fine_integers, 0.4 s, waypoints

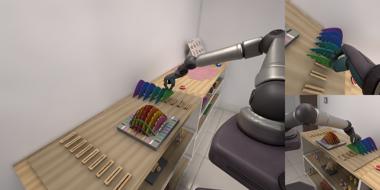R 593 -143 96, 7 1 -100, 98 19 7, 0, tips 15 39 124, 23 52 125, 7 53 125, -10 41 58, -21 41 52. Base. Camera 14 503 524, 71 -52 -48, -61 -79 -5
59264,-14311,9621,19645,23912,761,0,1503,3942,12356,2336,5220,12522,698,5251,12515,-953,4086,5772,-2145,4057,5230,0,0,0

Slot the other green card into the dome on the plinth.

56894,-9756,11443,23009,20472,632,2,1683,5411,11786,2129,4334,12161,541,4580,12148,-1054,4175,5589,-2128,4106,5175,2,-7,0
